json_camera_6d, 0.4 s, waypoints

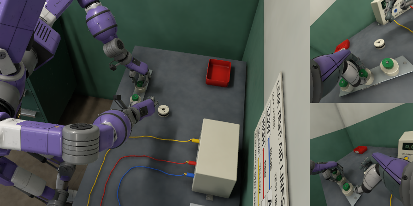R -56 -3 1305, -20 -17 97, 97 -20 17, 57, tips 15 10 124, 24 82 125, 6 83 125, -10 40 66. L -69 -93 1478, 0 64 77, -100 -4 3, 21, tips 15 -27 124, 24 -64 126, 6 -63 125, -10 -43 55. Base. Camera 1937, 0 -64 -77
{"right": {"position": [-0.056, -0.003, 1.305], "rotation": [-0.162, -0.966, -0.199, 0.966, -0.196, 0.167], "gripper": 0.057, "thumb": [0.015, 0.010, 0.124], "index": [0.024, 0.082, 0.125], "middle": [0.006, 0.083, 0.125], "ring": [-0.010, 0.040, 0.066]}, "left": {"position": [-0.069, -0.093, 1.478], "rotation": [-0.051, 0.770, -0.636, -0.999, -0.039, 0.033], "gripper": 0.021, "thumb": [0.015, -0.027, 0.124], "index": [0.024, -0.064, 0.126], "middle": [0.006, -0.063, 0.125], "ring": [-0.010, -0.043, 0.055]}, "base": [0.000, 0.000, 0.000]}

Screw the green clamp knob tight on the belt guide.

{"right": {"position": [-0.056, -0.003, 1.305], "rotation": [-0.162, -0.966, -0.200, 0.966, -0.196, 0.167], "gripper": 0.058, "thumb": [0.015, 0.010, 0.124], "index": [0.024, 0.083, 0.125], "middle": [0.006, 0.083, 0.125], "ring": [-0.010, 0.041, 0.065]}, "left": {"position": [-0.068, -0.093, 1.477], "rotation": [0.065, 0.769, -0.636, -0.998, 0.050, -0.042], "gripper": 0.023, "thumb": [0.015, -0.025, 0.125], "index": [0.024, -0.065, 0.126], "middle": [0.006, -0.065, 0.125], "ring": [-0.010, -0.043, 0.055]}, "base": [0.000, 0.000, 0.000]}
